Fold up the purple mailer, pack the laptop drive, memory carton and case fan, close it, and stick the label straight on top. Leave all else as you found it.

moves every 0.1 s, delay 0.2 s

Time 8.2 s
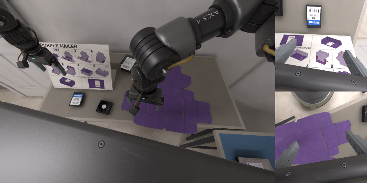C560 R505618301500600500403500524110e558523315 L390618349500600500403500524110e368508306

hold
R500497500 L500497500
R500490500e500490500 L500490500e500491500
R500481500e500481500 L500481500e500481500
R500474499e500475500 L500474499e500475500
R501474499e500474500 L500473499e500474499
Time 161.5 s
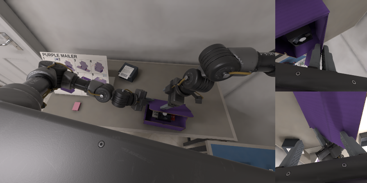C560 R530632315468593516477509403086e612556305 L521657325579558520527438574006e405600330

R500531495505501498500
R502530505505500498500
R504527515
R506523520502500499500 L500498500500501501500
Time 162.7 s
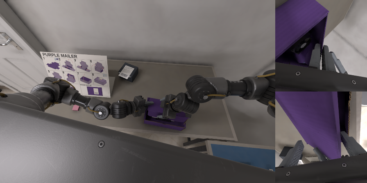C560 R530658313471592527476520405086e611580300 L520660322583543536522416550006e404613318

R499511496 L499507495510501499500
hold
hold
R500500502
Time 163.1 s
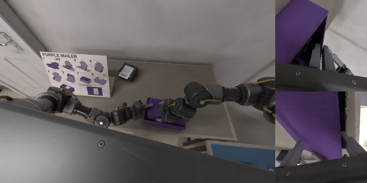C560 R529664311471592527476520405086e611586297 L520663321584533543519408535006e404621310

hold
R501497495499500501500
R503493482495499501500
R504492477494499501500 L500502498500500501510
R503497483496499501500
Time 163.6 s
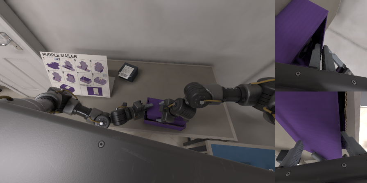C560 R529663310471592526476520405086e611586297 L520663321584533543519408535006e404621310

L499502498500500501514
R500502497 L497500499
L491499500
L483498500
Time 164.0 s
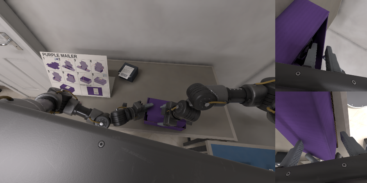C560 R530662304469593522476515404086e613585296 L520663320584534543520408535020e405621310

L474495499500501499504
L466492498e469484498
R500503498 L463487498500500500500e466481498
R499505498500500499500 L466479499e467479499
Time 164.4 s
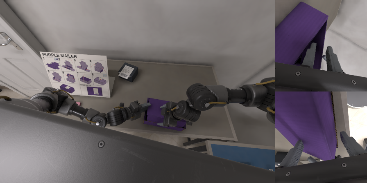C560 R530662304469593522477515404086e613585296 L514663320584534542520408535024e399619309

R499508497501500499500 L475479499
R499513495503500499500 L487487500
R499515496504501500500
R499516496504501500500 L501499500
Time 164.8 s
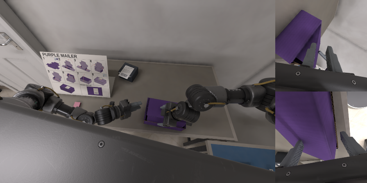C560 R530663304470593523477516404086e612586296 L501656319584534542520408535024e387612308

R499515497504501499500
R500514498503501499500
R500512498
R500510499501500500500
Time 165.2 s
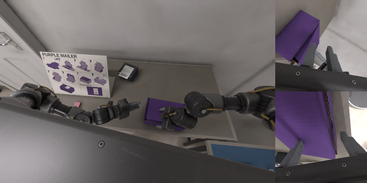C560 R530668302471591529476522406086e612593292 L500655319584534542520408535024e386611308

R500507500
R500504500500500500500
hold
hold
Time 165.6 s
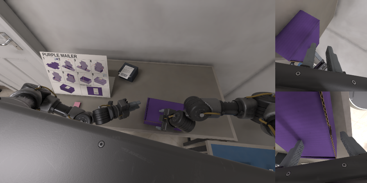C560 R530672302472591531476525406086e613597289 L500655319584534542520408535024e386611308

hold
hold
R501480502498502500497e493478520 L490499497489495507495
R503461507499504499500e485459535 L480498493478490515490
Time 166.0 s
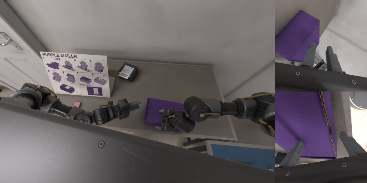C560 R530672302472591532476525406086e613597289 L500655319584534542520408535024e386611308

R508458525508506497490e484459534 L473496490472487519500
R512473540516507495478 L473497488473488519495
R514486545519507494500 L477497489477489517500
R513492540517506495500 L483496491481491514500
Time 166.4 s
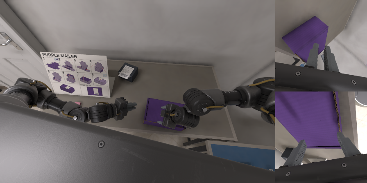C560 R532660307475589538471530409066e610586297 L493654316571559539529426560009e384606311

R512495534516506496500 L487498492484493512500
R510495532515505496488 L486498492485493511500
R509494531515505496500e508500496 L484499492485493512500
R509494532515505496500e503480508 L481498493485493512503
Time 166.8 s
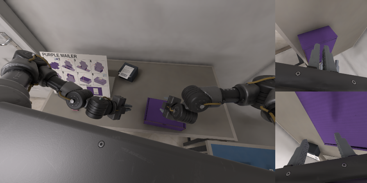C560 R536657322485580559467552421054e608585299 L487652313555578529531448579009e391587330

R511494533516506496500e487458525 L480498494485493513503e580424529
R512493534516505496487e467443538 L480498493484493513491e561440514
R514490543520507494500e443444544 L476496490479491516500e548447505
R518488555525508493488e432459535 L471494487475488519500e529454502
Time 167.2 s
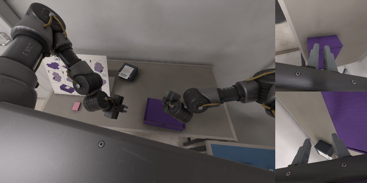C560 R539656335493567574465568435042e607580301 L480652310541589518529469590012e418557348

R519486562529510492500e440488522 L477494490480490516500e513470498
R520487560530510492500e457511509 L487497495e504487499
R514490541521507495500e475517502 L497499499497499504500e503496500
R507496519e489512500
